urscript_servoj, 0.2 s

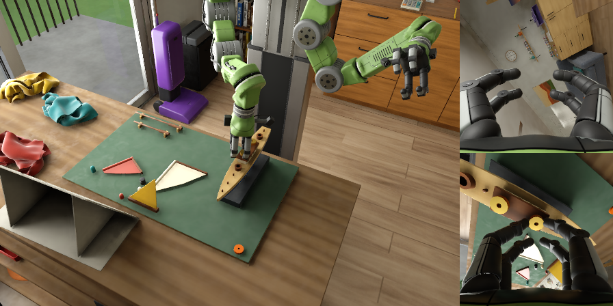R joints -38 18 33 62 114 150 124, 488 95 156, 4 -6 -100, 87 50 0, 20, tips 19 -18 147, 18 18 147, -18 12 145, -18 -12 145. L joints 88 -14 37 117 122 -113 -33, 342 481 436, 100 0 -9, -8 50 -86, 46, tips 18 31 131, 18 -31 131, -18 -31 131, -18 31 131. Torso joints 770. Base. Camera 1239 441 935, -65 -32 -69, -46 89 1
servoj([-0.6554, 0.3226, 0.5713, 1.0862, 1.9810, 2.6254, 2.1639]) # right
rq_move(215) # right
set_thumb([0.019, -0.018, 0.147]) # right
set_index([0.018, 0.018, 0.147]) # right
set_middle([-0.018, 0.012, 0.145]) # right
set_ring([-0.018, -0.012, 0.145]) # right
servoj([1.5346, -0.2476, 0.6433, 2.0429, 2.1342, -1.9794, -0.5728]) # left
rq_move(162) # left
set_thumb([0.018, 0.031, 0.131]) # left
set_index([0.018, -0.031, 0.131]) # left
set_middle([-0.018, -0.031, 0.131]) # left
set_ring([-0.018, 0.031, 0.131]) # left
set_torso([0.770])
set_base([0.000, 0.000, 0.0000])

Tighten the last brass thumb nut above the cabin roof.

servoj([-0.6562, 0.3489, 0.5130, 1.1292, 1.8902, 2.7413, 2.5335]) # right
rq_move(245) # right
set_thumb([0.019, -0.015, 0.146]) # right
set_index([0.018, 0.014, 0.146]) # right
set_middle([-0.018, 0.014, 0.146]) # right
set_ring([-0.018, -0.014, 0.146]) # right
set_middle([-0.018, -0.030, 0.131]) # left
set_base([0.000, 0.000, -0.0002])
